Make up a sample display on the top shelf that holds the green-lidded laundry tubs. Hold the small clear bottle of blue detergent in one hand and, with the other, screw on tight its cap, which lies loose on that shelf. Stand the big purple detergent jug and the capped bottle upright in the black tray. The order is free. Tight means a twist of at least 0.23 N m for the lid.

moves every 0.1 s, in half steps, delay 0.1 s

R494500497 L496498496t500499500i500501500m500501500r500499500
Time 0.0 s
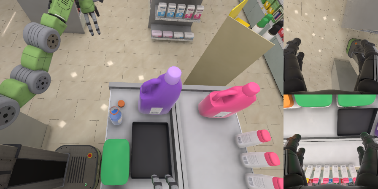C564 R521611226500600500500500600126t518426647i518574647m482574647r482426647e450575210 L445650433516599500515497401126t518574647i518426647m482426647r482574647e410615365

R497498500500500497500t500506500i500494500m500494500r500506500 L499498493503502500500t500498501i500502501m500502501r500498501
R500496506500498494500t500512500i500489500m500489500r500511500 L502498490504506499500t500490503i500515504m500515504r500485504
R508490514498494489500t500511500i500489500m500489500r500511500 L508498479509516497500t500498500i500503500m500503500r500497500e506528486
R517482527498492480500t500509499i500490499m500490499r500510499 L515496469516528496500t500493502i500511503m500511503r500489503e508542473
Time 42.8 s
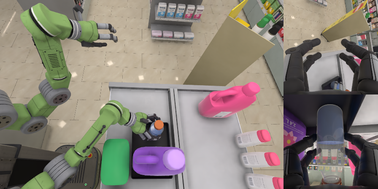C564 R531678291578561487514502599054t519465646i518535646m482532646r482468647e432670247 L474615371558564550579441484044t519530647i518470647m482470646r482529646e418647323

Rt500499500i500502500m500501500r500499500
Rt500495500i500505500m500507500r500494500
Rt500488500i500511500m500515499r500486499
Rt500490500i500508500m500512499r500485499
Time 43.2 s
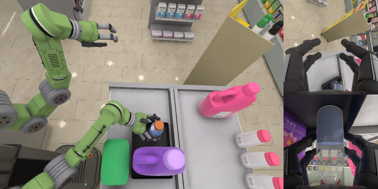C564 R531678291578561487514502599060t519462646i518538646m482535647r482465647e432670247 L475615371558564550579441484044t519530647i518470647m482470646r482529646e418647323

Rt500496501m500507500r500492500
Rr500498500
Rr500502500
R497496497r500502500
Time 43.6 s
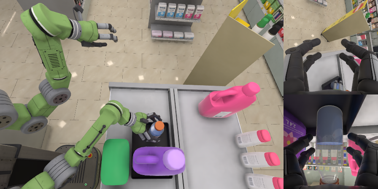C564 R531678291578561487514502599076t519454647i518546646m482546646r482452646e432670247 L474615371558564550579441484044t519530647i518470647m482470646r482529646e418647323

R493492498
R484486501
R473476500
R463464502
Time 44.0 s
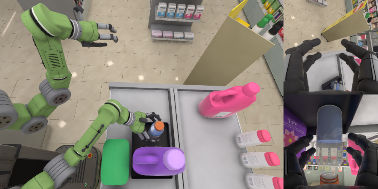C564 R529676291578561487514502599076t519454647i518546646m482546646r482454646e432670247 L475615371558564550579441484044t519530647i518470647m482470646r482529646e418647323

R455454504
R447446505
R440438506
R435436509
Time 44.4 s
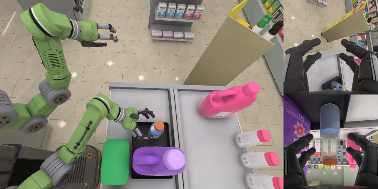C564 R519666293579561488514502599076t519454647i518546646m482546646r482454646e429670250 L474615371558564550579441484044t519530647i518470647m482470646r482529646e418647323

R436436508
R440440506
R455454504
R470470500
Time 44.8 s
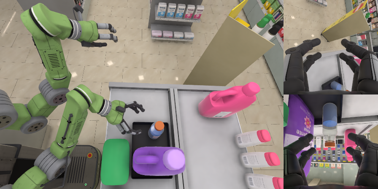C564 R507654295579561488514502599076t519454647i518546646m482546646r482454646e424666254 L474615371558564550579441484044t519530647i518470647m482470646r482529646e418647323

R485484498500502500500
hold
hold
hold
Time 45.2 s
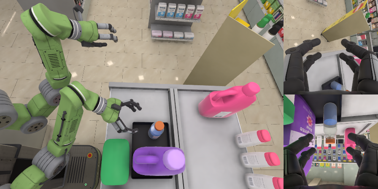C564 R504651295578561487515502599076t519454647i518546646m482546646r482454646e423665256 L474615371558564550579441484044t519530647i518470647m482470646r482529646e418647323

hold
hold
hold
hold
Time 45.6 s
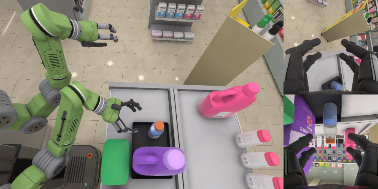C564 R504651295578561487515502599076t519454647i518546646m482546646r482454646e423665256 L474615371558564550579441484044t519530647i518470647m482470646r482529646e418647323

hold
hold
hold
hold
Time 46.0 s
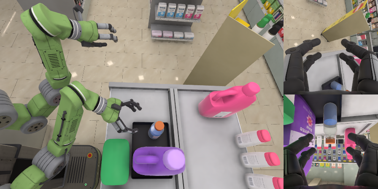C564 R504651295578561487515502599076t519454647i518546646m482546646r482454646e423665256 L474615371558564550579441484044t519530647i518470647m482470646r482529646e418647323

done
